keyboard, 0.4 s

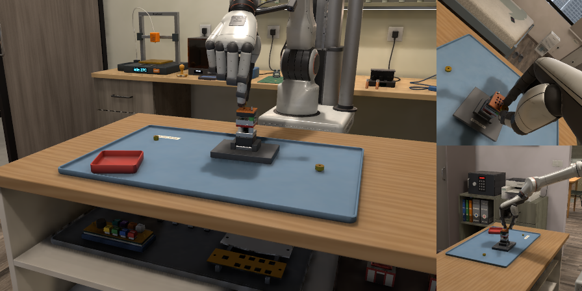R 56 172 908, 0 100 -2, -25 -2 -97, 3, tips 21 48 176, 23 82 179, 9 63 90, -14 59 80, -31 59 73. Base. Camera 312, 0 30 95, 100 -1 0

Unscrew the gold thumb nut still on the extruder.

> f3 x3 thumb 0 -5 1 index -2 10 3 middle 0 0 1 ring 0 -1 0
